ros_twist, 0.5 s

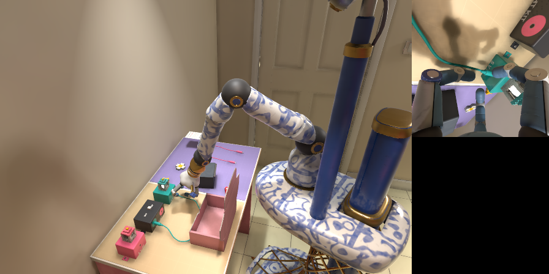R 491 279 51, 41 18 -89, 82 37 45, 37, tips 0 -18 132, 26 15 133, -27 15 133. Base. Camera -244 846 892, 61 -61 -51, -73 -69 -4

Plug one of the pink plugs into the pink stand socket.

twist: {linear: {x: -0.024, y: -0.095, z: 0.132}, angular: {x: 0.00, y: 0.07, z: -0.67}}
gripper: {position: 0.022}
thumb: {thumb_x: 0.000, thumb_y: 0.008, thumb_z: -0.005}
index: {index_x: -0.021, index_y: -0.011, index_z: -0.007}
middle: {middle_x: 0.020, middle_y: -0.011, middle_z: -0.007}
cmd_vel: {linear: {x: 0.000, y: 0.000}, angular: {z: 0.000}}
